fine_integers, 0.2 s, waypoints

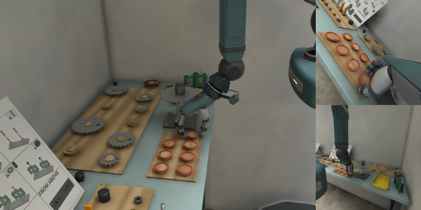R 438 110 17, 2 0 -100, 97 24 2, 38, tips 16 20 124, 24 74 125, 6 74 125. Base. Camera 333 951 533, 22 -87 -44, -97 -22 -5
43786,10954,1741,19251,24667,215,3847,1550,2022,12424,2365,7369,12502,635,7367,12507,0,0,0

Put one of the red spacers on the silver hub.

43783,10958,1740,19260,24639,193,2197,1550,2722,12324,2365,7069,12502,635,6945,12360,12,0,1
